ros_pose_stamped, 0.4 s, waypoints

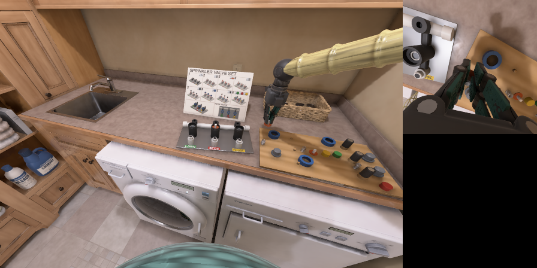R 781 -270 140, 0 0 -100, -2 -100 0, 11. Base. Camera 135 7 557, 76 7 -65, 10 -100 0
pose: {position: {x: 0.7809, y: -0.2696, z: 0.1399}, orientation: {x: 1.000, y: -0.008, z: -0.002, w: 0.001}}
gripper: {position: 0.0107}
base: {forward: 0.0000, left: 0.0000, turn_left: 0.000}

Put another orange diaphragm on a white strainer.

pose: {position: {x: 0.7792, y: -0.1595, z: 0.1432}, orientation: {x: 1.000, y: -0.007, z: -0.001, w: -0.002}}
gripper: {position: 0.0000}
